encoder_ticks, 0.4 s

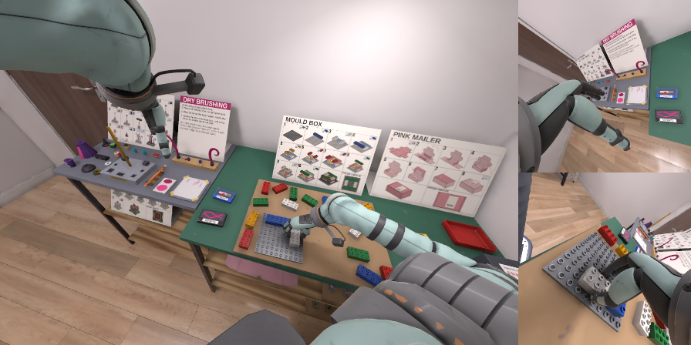R joints -21 56 6 126 91 -66 -14, 295 -334 32, 0 0 -100, 69 73 1, 25, tips 12 19 104, 17 57 105, 3 57 105. L joints 133 37 -91 94 119 -91 112, 474 -42 399, 0 0 -100, -100 0 0, 81, tips 13 10 103, 18 -89 104, 3 -90 105. Torso joints 261. Base. Camera 119 -46 595, 61 -41 -67, -52 -85 5
1806,2690,2120,3486,3080,1292,1892,25,12,19,104,17,57,105,3,57,105,3563,2474,1008,3116,3405,1012,3324,81,13,10,103,18,-89,104,3,-90,105,261,0,0,2048

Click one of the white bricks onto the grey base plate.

1812,2674,2102,3463,3067,1299,1869,11,17,51,91,17,36,97,4,46,101,3563,2470,1009,3109,3407,1010,3320,81,13,10,103,18,-89,104,3,-90,105,260,0,0,2048
